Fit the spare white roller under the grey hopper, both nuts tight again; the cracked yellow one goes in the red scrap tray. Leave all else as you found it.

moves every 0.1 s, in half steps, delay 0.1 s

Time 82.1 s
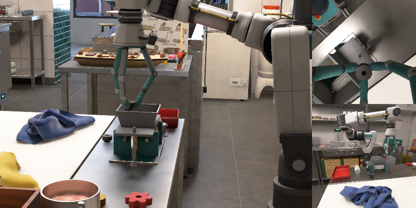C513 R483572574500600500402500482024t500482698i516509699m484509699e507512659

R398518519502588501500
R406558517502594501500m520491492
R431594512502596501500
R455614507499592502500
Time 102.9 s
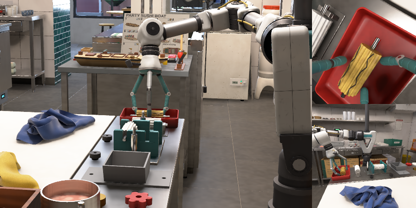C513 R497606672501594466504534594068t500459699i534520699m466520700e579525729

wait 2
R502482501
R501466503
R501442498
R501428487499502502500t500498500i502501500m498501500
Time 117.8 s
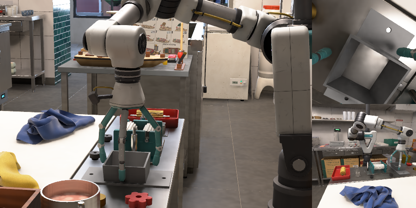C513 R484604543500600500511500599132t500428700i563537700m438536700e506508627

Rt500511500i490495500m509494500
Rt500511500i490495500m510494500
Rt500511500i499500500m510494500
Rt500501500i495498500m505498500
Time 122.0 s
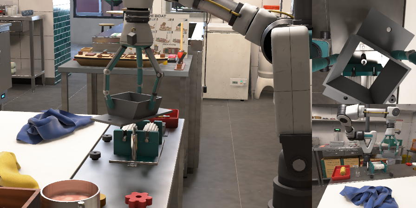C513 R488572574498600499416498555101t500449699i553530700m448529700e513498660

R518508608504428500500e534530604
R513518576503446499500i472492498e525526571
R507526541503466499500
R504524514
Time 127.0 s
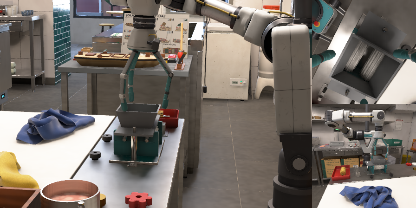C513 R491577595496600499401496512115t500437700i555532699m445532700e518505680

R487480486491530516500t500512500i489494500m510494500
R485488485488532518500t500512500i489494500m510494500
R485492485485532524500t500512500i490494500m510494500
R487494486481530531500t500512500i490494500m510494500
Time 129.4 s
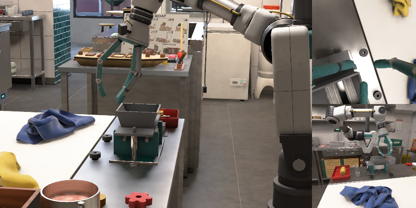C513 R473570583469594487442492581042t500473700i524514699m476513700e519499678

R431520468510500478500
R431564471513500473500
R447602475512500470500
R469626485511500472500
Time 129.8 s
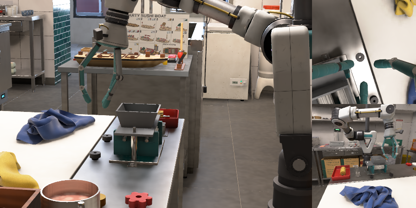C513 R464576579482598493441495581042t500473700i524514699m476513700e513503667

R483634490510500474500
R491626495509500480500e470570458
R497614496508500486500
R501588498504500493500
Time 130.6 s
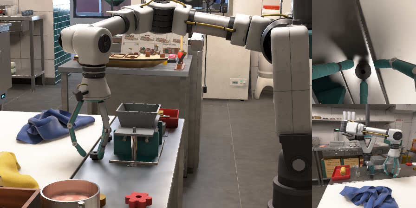C513 R461608578500600500440500580042t500473700i524514699m476513700e504522655

Rt500503500i498499500m503499500
Rt500509500i493496500m508496500
Rt500503500i498499500m502499500
Rt500506498i493496498m507496498
Rt500503500i498499500m502499500
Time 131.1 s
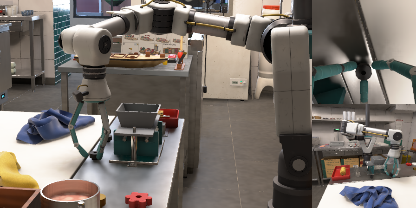C513 R461608578500600500440500580030t500479700i519511699m482511700e504522656

Rt500504500i497498500m504498500
Rt500501499i497498499m504498499
Rt500507497i489493496m512493495
Rt500514495i481489493m519489492
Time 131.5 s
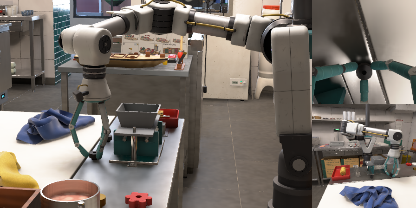C513 R461608578500600500440500580027t500481699i517510699m483510700e504522656

Rt500515495m519489492
R502496497i481490493m518489493
R502484497
R502468497t500513496
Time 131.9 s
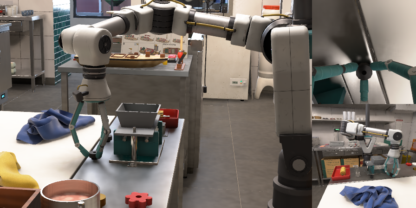C513 R461608578500600500441500580024t500482698i516509699m485509699e504522655

R501458498
R503456499
R501468498
hold
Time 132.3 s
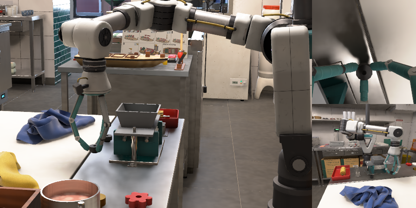C513 R461603578500600500440500580024t500482698i516509699m484509699e505520656

hold
hold
R503484499501490498500
R504468497500480500500
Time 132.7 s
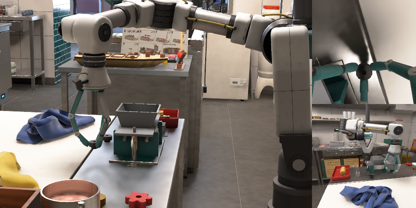C513 R461601578500600500440500580024t500482698i516509699m484509699e505519656

R504440497500464500500
R509418496502448501500
R516394495502430501500
R527384492502416501500
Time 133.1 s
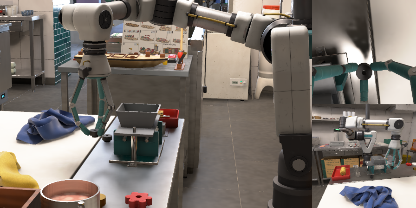C513 R462591578500600500424500565024t500482698i516509699m484509699e506516656

R550388489500406500500
R573404483501400498500
R598440479501402498500e512476516
R611478477501406498500e508488518
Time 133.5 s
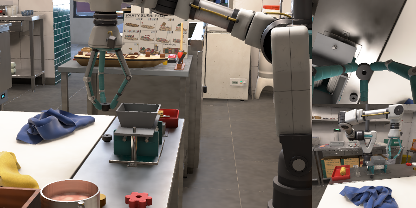C513 R471573576499600500401500517024t500482698i516509699m484509699e508508657

R601520478501414498500
R578546484501424498500
R545558488501446498500
R522552494500468500500
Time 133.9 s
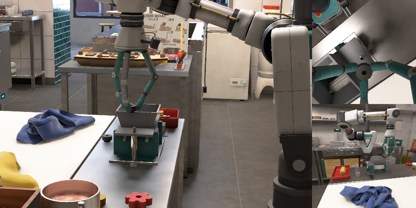C513 R486576574500600500405500468024t500482698i516509699m484509699e509508659

R509534496
hold
hold
hold
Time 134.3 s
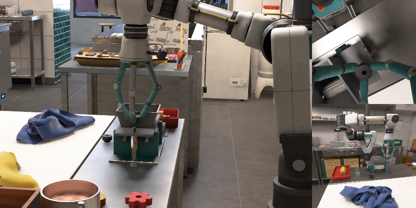C513 R488582573499600500409499459024t500482698i516509699m484509699e508512660

hold
R499504497
R499510497
R499514497
R499512497
R501510498
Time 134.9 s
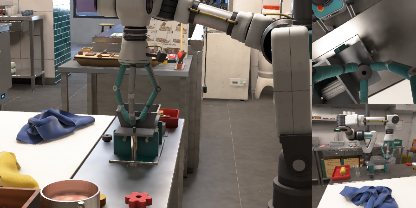C513 R487584573500600500409500459024t500482698i516509699m484509699e507513660

R501508498
R501506498
Ri481489492
hold
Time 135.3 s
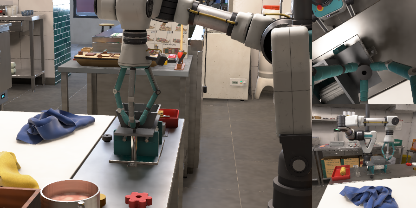C513 R487585573500600500409500459024t500482698i516509699m485509699e507514660

hold
R501504498
R501508498t500510498i486492495m514492495
Rt500503499i495497498m505497498
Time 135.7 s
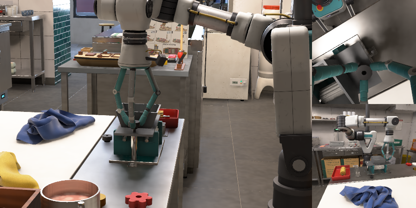C513 R487586573500600500409500459024t500482698i516509698m484509699e507514660

Rt500499500i501500500m499500500
Ri501501500m499501500
Rt500499500i501501500m498501500
hold
R502498497i500501500
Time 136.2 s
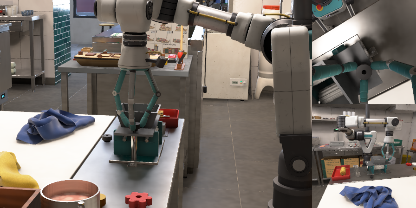C513 R487587573500600500409500459029t500479699i519510699m482510699e507514660

R502490497
R502480497
R502472497
R502470497
R502478497t500499500i501500500m498501500
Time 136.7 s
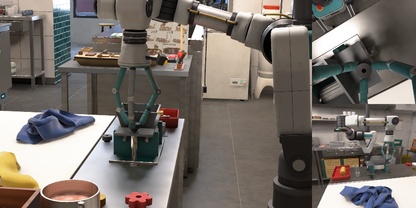C513 R487585573500600500409499459030t500479699i518511699m482510699e507513660

Rt500498500i502501500
Rt500498501i502501501m498502501
Rt500501501i499499501m501500501
Rt500507501i493496501m507496501
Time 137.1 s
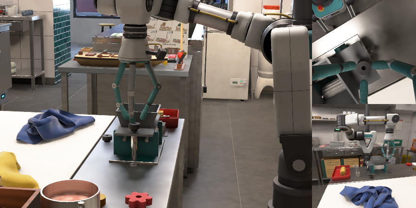C513 R487582573500600500409500459034t500477699i520512699m480512699e507512660

Rt500511500i490494500m510494500
Rt500505499i494497498m506496498
Rt500501500i498499500m502499500
Rt500501500i498499500m502499500
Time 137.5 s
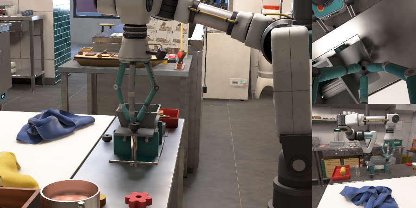C513 R487582573500600500409500459014t500486699i511507699m489506699e507512660

Rt500508498i491495497m509495497
Rt500501500i499499500m501499500
R501498498500494500500t500502499i497498499m503498499
R501498498500466500500t500506498i492496497m508495497
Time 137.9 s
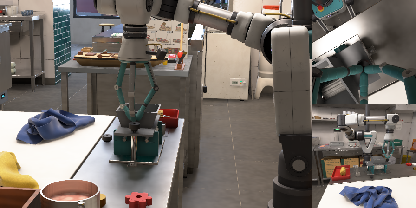C513 R487582573500600500409500459006t500489699i508504698m493504698e507512660

R501498498500434500500t500501500i499500500m501500500
R502498497500408500500t500497502i504503502m495503502
R502498497502402501500i505503502e497512498
R502498497502428501500
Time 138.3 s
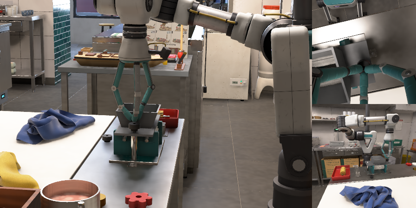C513 R487582573500600499430499429007t500489699i508505699m492505699e507514660

hold
hold
hold
hold
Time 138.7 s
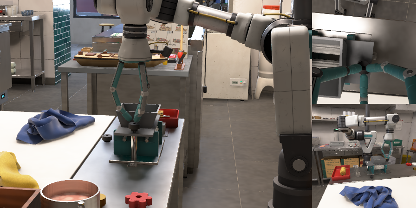C513 R487582573500600500449500414010t500489700i510506699m490506699e507515660

R503512499
R503522499
R503526499
R501518498500508500500
R502518497501548498500
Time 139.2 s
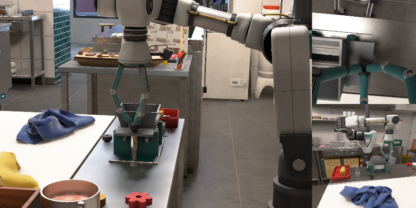C513 R487584573499600500449499414010t500489699i510506699m490506699e507516660

R501518498501596498500
R502518497501634498500m501499500
R502516497500650500500i500499500e505482503
R502516497500656500500e505482503
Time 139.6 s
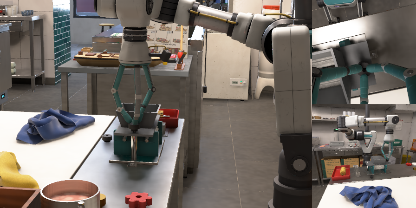C513 R488584573500600500418500443010t500489699i510506699m490506699e507515660

R502516497500656500500e506478501
R499516497500656500500e507480504
R499516497500656500500e508476502
R499516497500656500500
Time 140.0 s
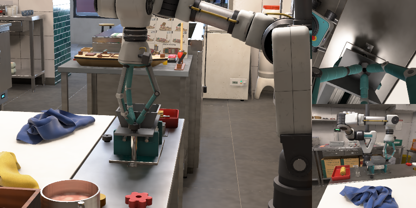C513 R488584573500600500404500528010t500489699i510506698m490506698e508510659

R499516497500656500500
R499516497500656500500
R499516497502656501500e509472496
R499516497502656501500e512466495
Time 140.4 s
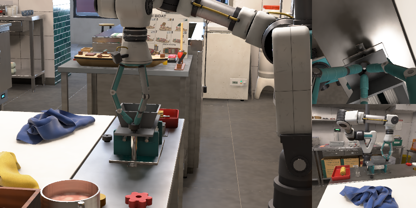C513 R488584573500600499461501592010t500489699i510506698m490506698e509505659

R499516497502656501500e513464493
R500516500500658500500e514464492
R500516500500658500500e516462493
R500516500501656498500
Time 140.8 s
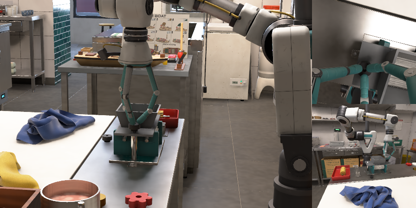C513 R488584573500600499548501588010t500490699i510506698m491507698e512498657

R500516500501656498500
R500516500501656498500
R500516500501656498500e519458478
R501516498501656498500
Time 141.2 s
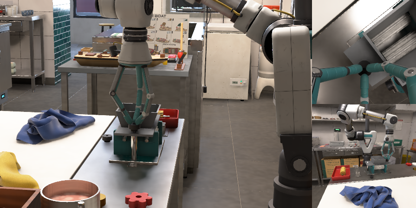C513 R487584573500600499599501517010t500490699i510506698m491506698e515491655

R503514499501656498500
R503514499501656498500
R503514499501656498500
R503514499501656498500
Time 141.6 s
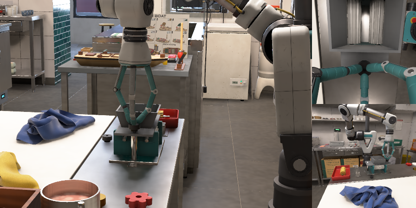C513 R487584573499600499575500434009t500489699i511505698m491506698e519483651

R503514499501648498500
R503514499500606500500
R503512499500560500500
R503502499
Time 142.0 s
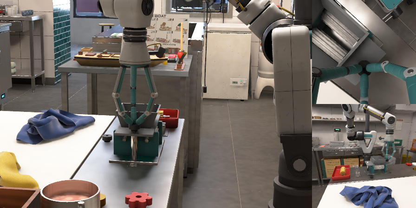C513 R487584573499600500502500400009t500489699i511505698m491506698e524475646

R503492499501498498500
R504490497501452498500e494510515
R502490497500402500500t500499500i499500500e480528528
R502494497500366500500i500501501m499501501e471544536
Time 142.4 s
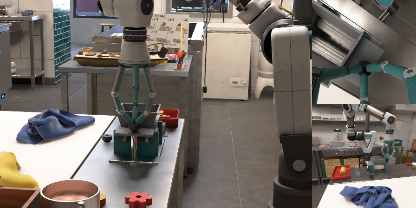C513 R487583573500600500500500400009t500489699i510505699m491505699e525474646

R501496498500350500500
R501498498500346500500
R501498498500346500500
R501498498500346500500e472552526
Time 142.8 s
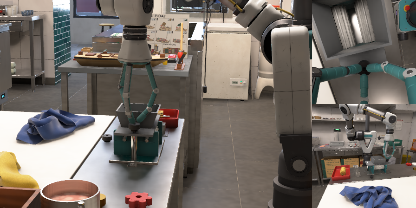C513 R487583573500600500572500431011t500489699i510506700m490506700e520482652

R502500497502346501500
R502500497502346501500
R502500497502346501500
R501498498500346500500e480546516
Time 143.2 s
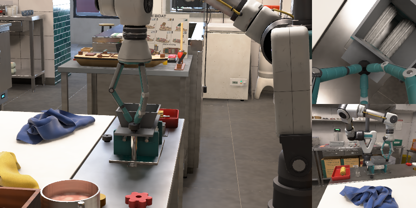C513 R487583573500600500599500513011t500489699i510506700m490506700e515490655

R501498498500344500500
R502498497500344500500
R502500497500344500500
R502500497500346500500
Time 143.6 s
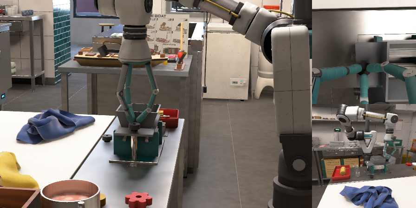C513 R487583573500600500551500586011t500489699i510506700m490506700e512498658

R501500498500346500500e487538507
R503498499502346501500
R501498498502344501500
R504500497500344500500
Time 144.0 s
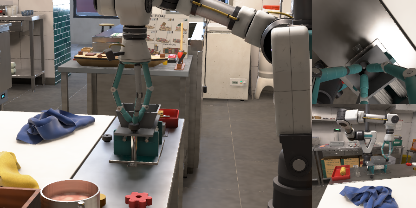C513 R487583573500600500465500594011t500489699i510506700m490506700e510504659

R502500497500346500500e490536506
R502500497500346500500
R501498498502346501500
R502498497500344500500
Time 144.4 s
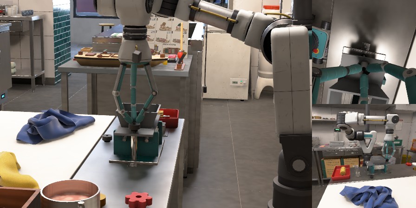C513 R487583573500600500405500532011t500489699i510506700m490506700e508510660

R501498498500344500500e493528501
R501500498500344500500
R501498498502354501500
R502500497502396501500
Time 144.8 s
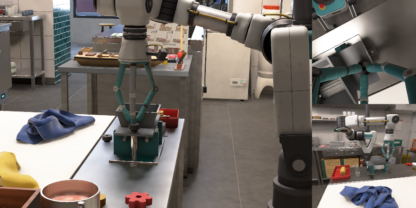C513 R487583573500600499416500445011t500489699i510506700m490506700e507515660

R502498497502444501500
R502498497500480500500
hold
hold
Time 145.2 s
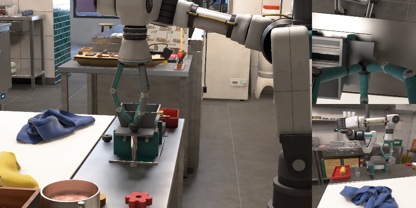C513 R487583573500600500449500414011t500489699i510506700m490506700e506517660

hold
R501510498
R501520498
R503522499
